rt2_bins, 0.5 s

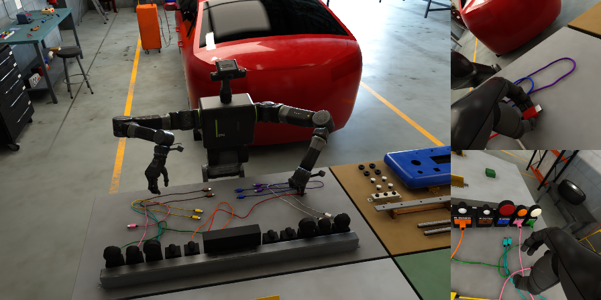R 440 -368 218, 9 10 -99, 77 -64 1, 44, tips 15 17 124, 24 76 125, 6 77 125, -10 40 66, -21 39 59. L 362 321 16, 0 14 -99, 100 -6 -1, 16, tips 15 -29 125, 24 -61 126, 6 -59 125, -10 -41 66, -21 -39 59. Base. Camera 1668 -244 1191, -83 11 -55, 16 99 -3

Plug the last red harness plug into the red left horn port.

0 128 128 128 128 128 128 137 128 128 128 128 128 128 128 128 128 128 128 128 128 128 128 128 128 129 128 128 128 255 129 116 125 127 131 126 128 134 127 128 128 127 128 128 127 128 128 128
